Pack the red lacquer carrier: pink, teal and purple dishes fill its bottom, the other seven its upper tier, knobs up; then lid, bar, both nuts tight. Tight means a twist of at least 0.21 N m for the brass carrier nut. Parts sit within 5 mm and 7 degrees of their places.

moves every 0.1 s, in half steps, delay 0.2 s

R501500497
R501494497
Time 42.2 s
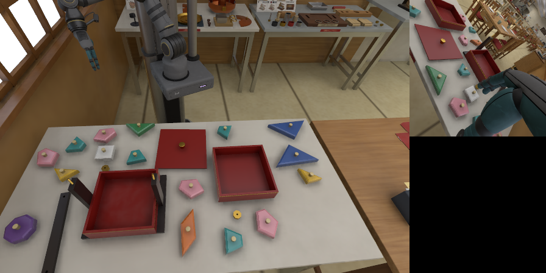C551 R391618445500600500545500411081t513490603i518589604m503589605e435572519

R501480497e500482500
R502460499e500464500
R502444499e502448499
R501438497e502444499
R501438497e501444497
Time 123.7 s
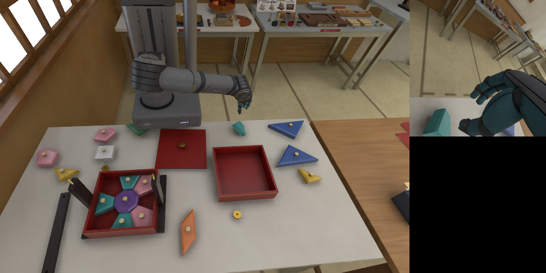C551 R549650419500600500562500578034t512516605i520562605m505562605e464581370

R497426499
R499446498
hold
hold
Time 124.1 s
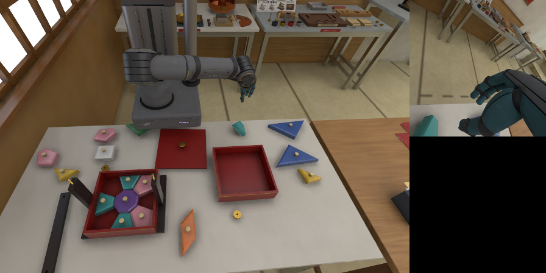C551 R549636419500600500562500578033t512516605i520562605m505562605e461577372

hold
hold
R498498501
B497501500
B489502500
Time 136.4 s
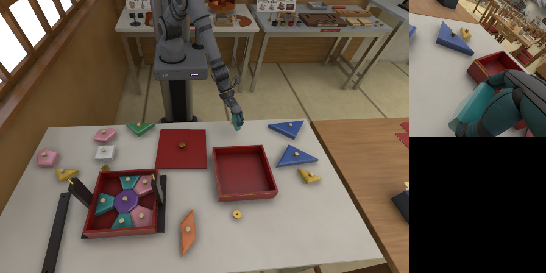C551 R543666414510599504542500409052t513508605i519573607m505571605e496566484

R502504495460478568500
R500508496456478565500
R500514496453478564500
R498522496452478563500
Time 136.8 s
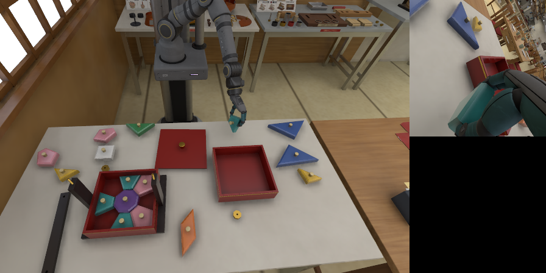C551 R542666413478597487552500415052t513508605i519573607m505571605e512573497

R498532496450478562500t499521497m500483496
R496544497451478556500
R496558497456478549500
R495564498467482539500
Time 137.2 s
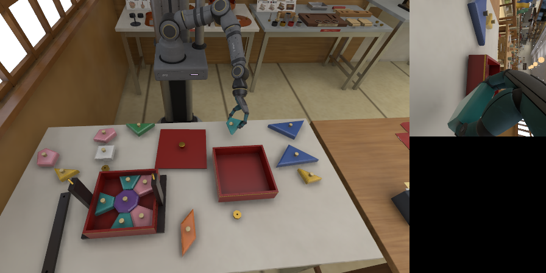C551 R541670411448573457564500423051t513508605i519573607m505571605e527600518

R495558498479488525500
R495544498490494515500
hold
hold
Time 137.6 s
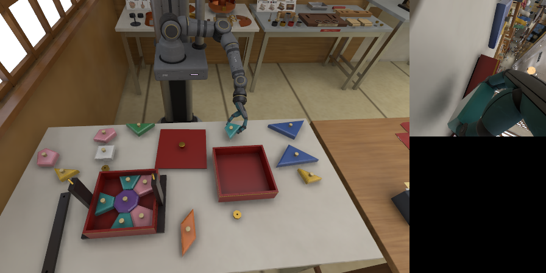C551 R541678411439552440570501429051t513508605i520573607m505571605e526621524

hold
hold
hold
hold
R499504498t499519497i500497500m500485497
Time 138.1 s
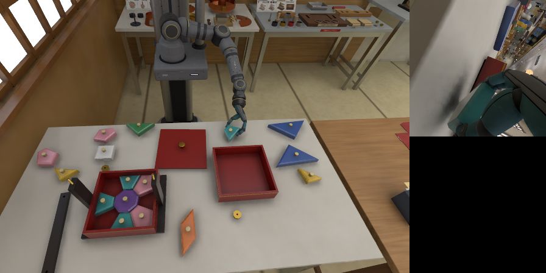C551 R540681411438551440571502429051t513508605i520573607m505571605e526622524

R499508498t498517498i500498500m500486498
R499510498t498515499i500499500m500487498
R497512499t498513499i499500500m500488498
R497514499t499512499
R497514499t500512499i500501500m500489498
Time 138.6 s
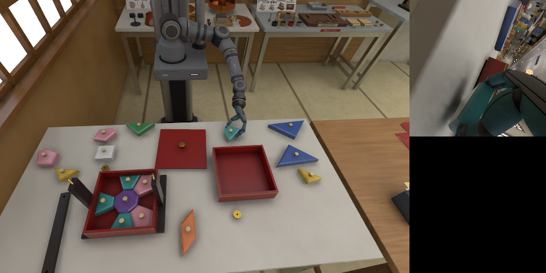C551 R541682411438551440571502429052t512508605i520573606m506572606e526623524

R499510498t500511499
hold
Rt500510499
R497500499
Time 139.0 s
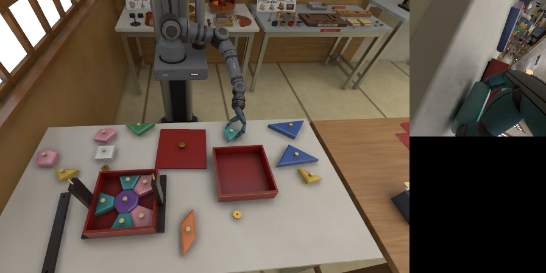C551 R541684411438550439571502429053t512507605i519574606m506572606e526625524

Rm500489498
hold
Ri500501500
Rt500508500m500492499
Rt500503500i500500499m500497500
R499494498500502500500t500499500i500499500m500501500
R499476498502506495500t500499500i500501500m500501500
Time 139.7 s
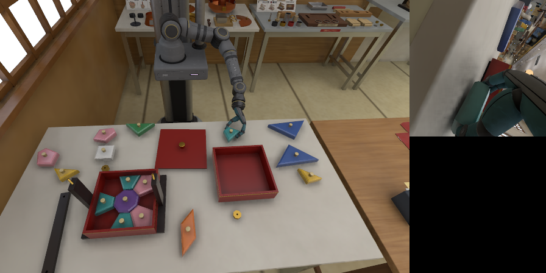C551 R540684411439550439571502429054t512506604i519575606m506572606e526625524

R498454496502512487500t500498500i500503501m500502500
R497442495504528470500t500498500i500504501m500502500
R496444493505546456500t500492500i500506500m500508500
R497454490509558445500t500491500i500509498m500509500
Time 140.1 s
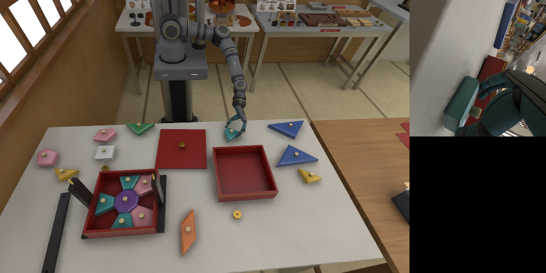C551 R540680410438553442568499426058t512505604i519577607m506573606e526622523

R495462491508564441500
R495468491509566438500t501497500i500504499
R493472492509566438500i500499500
R493476492507566439500i500497500
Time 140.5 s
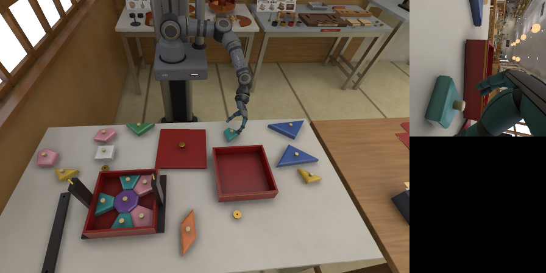C551 R540673410445577468534485407076t512496604i520586605m506582606e527612518

R493480492507562442500
R493484495507552450500
R495488496507540462500
R495492496504524477500
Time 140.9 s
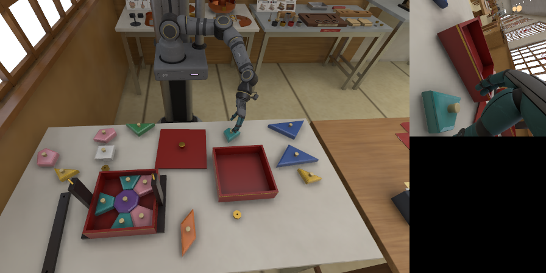C551 R540670410465593487494484401075t513496604i519583605m506583606e527607511

hold
hold
hold
hold
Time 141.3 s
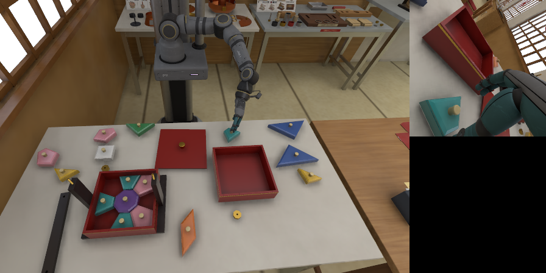C551 R540669409474596492482487402075t513496604i520583605m506583606e527605510

Re499494498
R497500499e495470487
Re489448476
Re484438467
Re481438465
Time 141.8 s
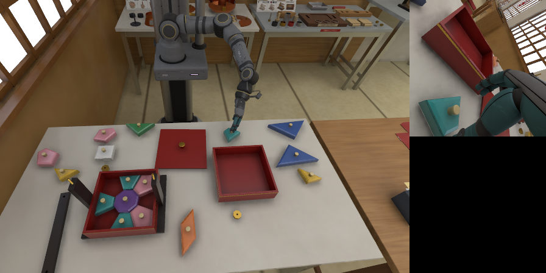C551 R540669409473596492482487403075t513496604i520583605m506583606e526601508

Re477442462
R501498502e475446459
Re471450456
Re468454454
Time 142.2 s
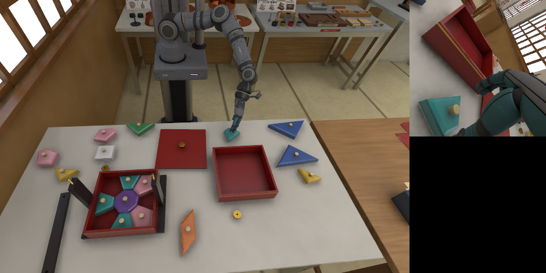C551 R540669409473596492482487403075t513496604i520583605m506583606e524594503

Re466458450
Re463464445
Re463470449
R501496497
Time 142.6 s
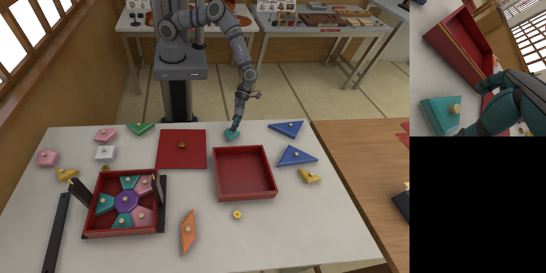C551 R540669410473596492482487403075t513496604i520583605m506583606e517584494

hold
hold
hold
hold
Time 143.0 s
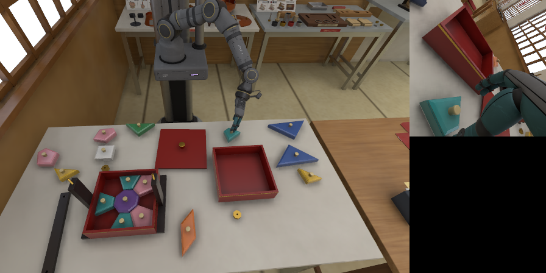C551 R540669409473596492482487402075t513496604i520583605m506583606e514582490

R496492497503508494500t500503500i500497500m499498500
R495486496504520486500t500509500i500491500m499493500
R493486492505534477500t500512500i501488500m500489500
R492494490505542468500t500511500i501488500m500489500
R492504489504544466500t500511500i500488500m500488500
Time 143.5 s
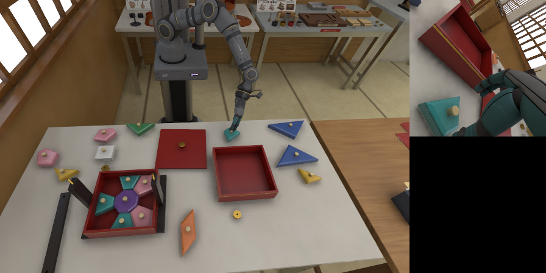C551 R540668409479598496473490404060t513503605i520575605m505576606e513581488

R492512490501542468500t500501500i500499500m500499500
R493520492501532477500t500506500i500498500m500498499
R495524496500522484500t500503500i500496500m500495500
R496518497500512491500i500495500m500495500
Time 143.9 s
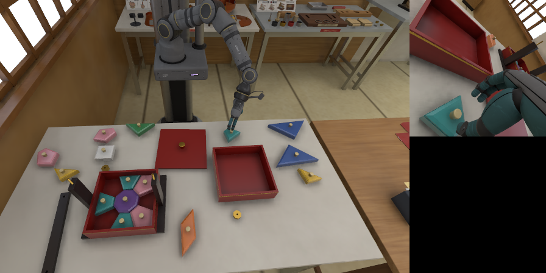C551 R539669408495600500452497412045t513510605i520567605m505569606e511581486

R497510499t500503500m500495500
Rt500504499i500498499m500499499
Rt500501500i500499500m500499500
Rt500502500i500498500m500498500
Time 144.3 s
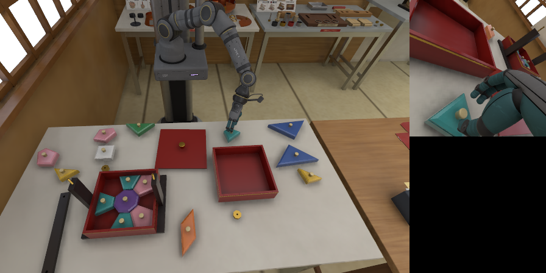C551 R539672407500600500445500416034t513516604i520562605m505563605e511583484

Rt500505499i500497500m500496499
R498510501t500505500i500496500m500495500
R498528501i500495500m500495500
R496540502t500503500i500496500
R496538500t500503500i500495500m500495500
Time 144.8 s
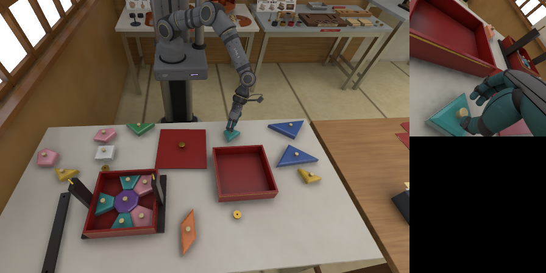C551 R539673407500600500445500416026t513520604i520559605m505559605e512583484

R497526499t500504500i500495500m500495500
Ri500495500m500495500
Rt499504500i500495500m500495500
Rt499504500i500495500m500495500
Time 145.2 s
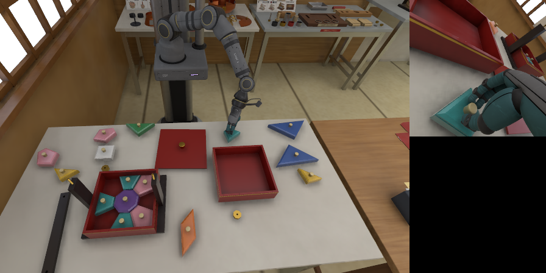C551 R539679408500600500445500416015t513524604i520552605m505552605e513587484

Rt500504500i500495500m500495500
Rt500499500m501500500
Rt500504499i499498499m500499499
Rt501509497i499497498m500497498
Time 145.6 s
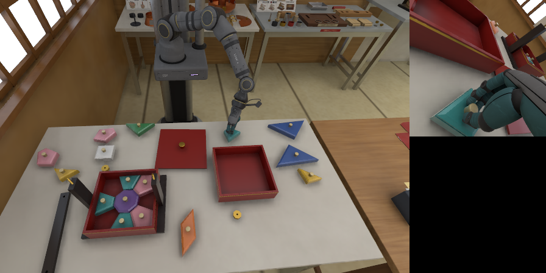C551 R539679408500600500445500416010t513526605i521548606m505549606e513587483

Rt501508498i499499499
Rt501506499i499498500
Rt500505499i499497499
hold
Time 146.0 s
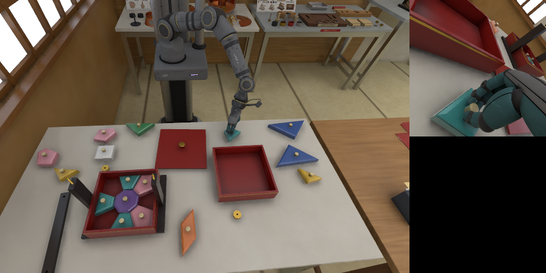C551 R539679408500600500445500416009t513527604i520548605m506549605e513587483

hold
R498494501
R498488501
R497468499
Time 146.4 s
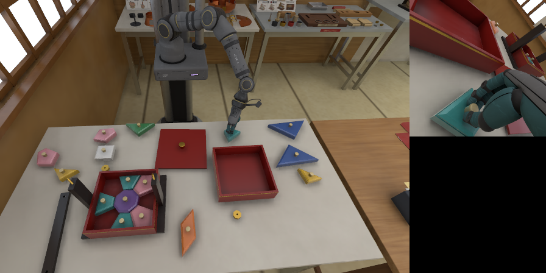C551 R539679408500600500445500416009t513527604i520548605m506549605e513587484

R495446498
R479430491500496500500
R457420485500490500500t500506498
R423412472500480500500t500507498m499496499
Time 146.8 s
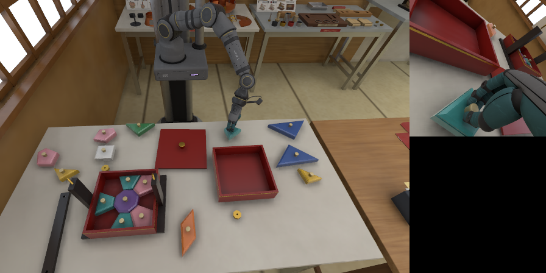C551 R538672407500600500446500416009t513527604i520548605m506549605e511582485

R395406462500472500500t501508497
R375402455500466500500t501508498
R367402452500464500500i500496499m500496498
R362404452501464502500t500507498
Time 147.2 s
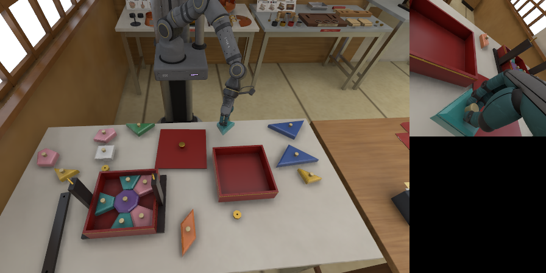C551 R524657402500600500458500409008t513528604i520548605m505549606e501568486

R363408454501464502500
R373414456500468500500
R388424461500472500500
R412442468500478500500
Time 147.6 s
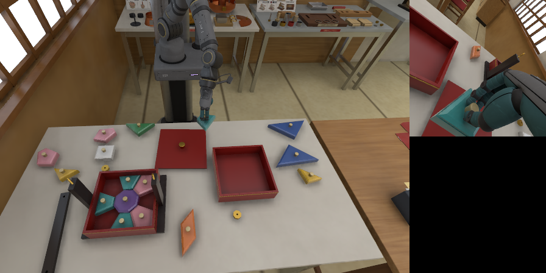C551 R504644395500600500475500403007t513528604i521547605m505549605e488560486

R437458477500484500500
R465476485500490500500
R483488494
hold
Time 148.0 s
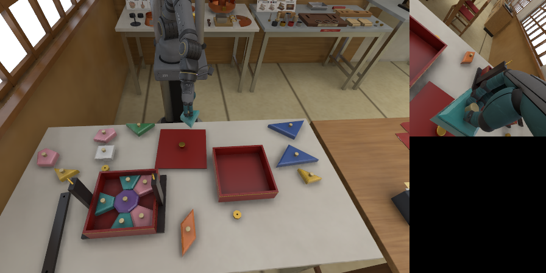C551 R490634390500600500487500401007t513528604i521547605m505549605e474555486

R497498499
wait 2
B502500500
B509502500
B518504500
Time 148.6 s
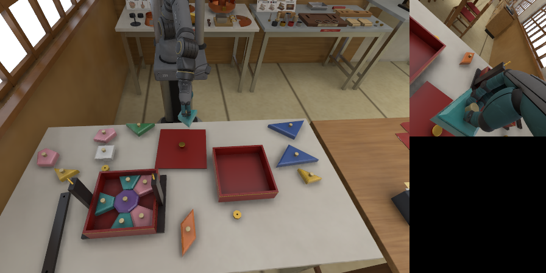C551 R489634390500600500488500401007t513528604i521547605m505549605e474555485

B528505500
B537506500
B546508500
B553509500
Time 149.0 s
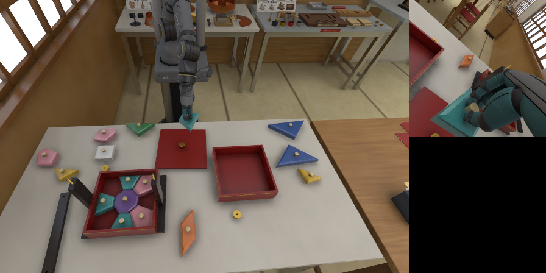C551 R492634381500600500488500401007t513528604i521547605m505549605e477555474

B558510501
B562511501
B566512500
B568512500
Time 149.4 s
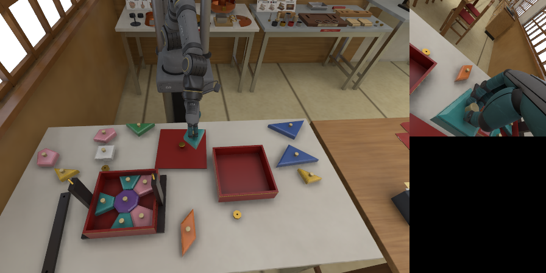C551 R498634358500600500488500401007t513528604i521547605m505549605e484555450

B568512500
B566512500
B563511500
B559511500
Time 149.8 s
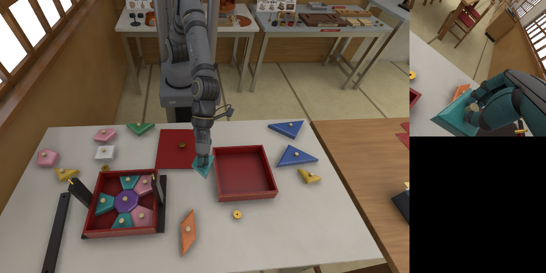C551 R506634329500600500488500401007t513528604i521547605m505549605e492555422

B553510500
B546508500
B538506500
B530505500
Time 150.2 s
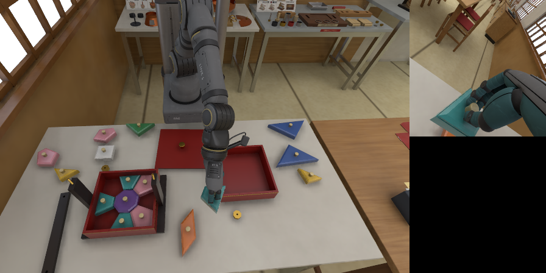C551 R513634307500600500488500401007t513528604i521547605m505549605e497555403

B520504500
B510502500
hold
hold
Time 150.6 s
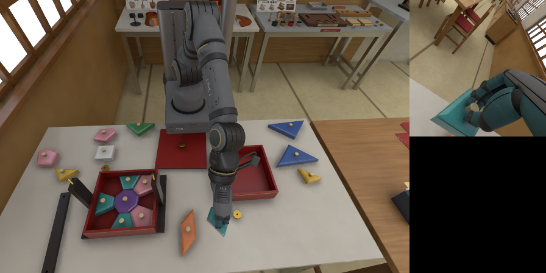C551 R516634293500600501488501401007t513528604i521547605m505549605e501555390

hold
hold
R495498498
R473492497500494500500
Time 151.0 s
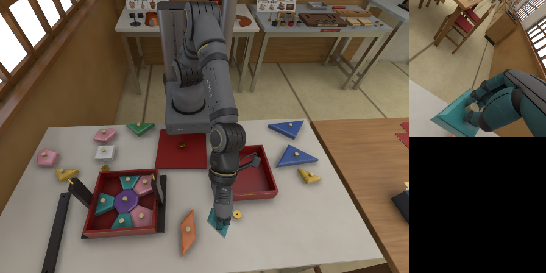C551 R516634294500600500488500401007t513528604i521547605m505549605e501555390

R444484494500486500500
R400478493500474500500
R367478495500466500500t501506498
R344496506497464499500
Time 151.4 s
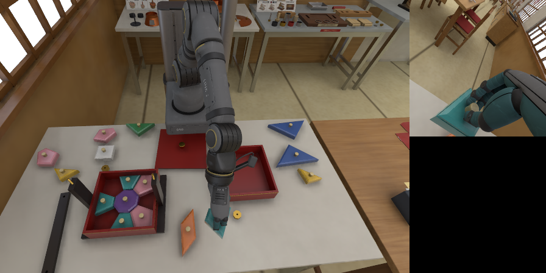C551 R511633293500600500493500400007t513528604i521547605m505549605e496554390

R336518517497464499500
R338542529496468500500
R341558539496472500500
R347568545496476500500
